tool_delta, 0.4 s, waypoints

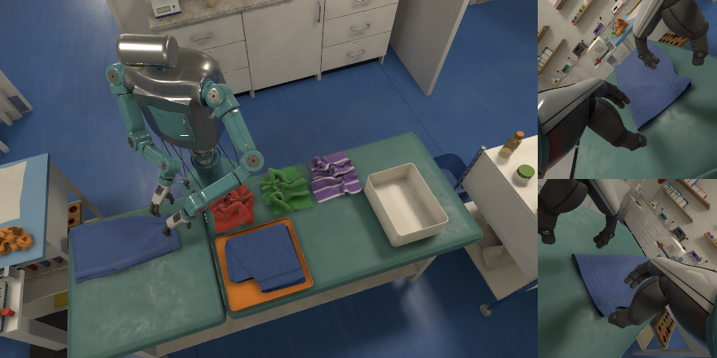R -575 1445 796, -6 100 -7, -63 -9 -77, 65, tips 15 7 124, 21 87 125, 4 87 125. L -495 1445 687, -8 100 -3, 94 9 32, 70, tips 15 -4 124, 21 -89 125, 4 -89 125. Base. Camera 2253, -6 84 54, 100 7 0

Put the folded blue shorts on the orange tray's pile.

R500500500500500500501t500500500i500501500m500500500 L500500500500500500501t500500500i500500500m500500500 B498588403
